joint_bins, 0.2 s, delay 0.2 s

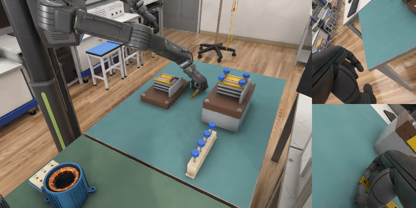R joints 75 8 -117 49 53 -58 102, 656 -130 -3, 0 0 -100, 81 -58 0, 6, tips 15 26 90, 15 51 91, 5 37 63, -8 34 56, -17 33 50. L joints 105 82 -119 125 65 -44 31, 453 290 181, 0 0 -100, -93 38 0, 16, tips 14 -20 90, 14 -59 92, 5 -36 62, -8 -34 55, -18 -33 50. Torso joints 741. Base. Camera 354 -1074 617, 7 81 -58, 99 -11 -3

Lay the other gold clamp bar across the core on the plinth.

128 128 128 128 128 128 128 0 129 132 125 129 124 125 128 128 127 128 128 127 128 128 127 128 128 128 128 128 128 128 49 128 128 128 128 128 128 128 128 128 128 128 128 128 128 128 128 128 128 128
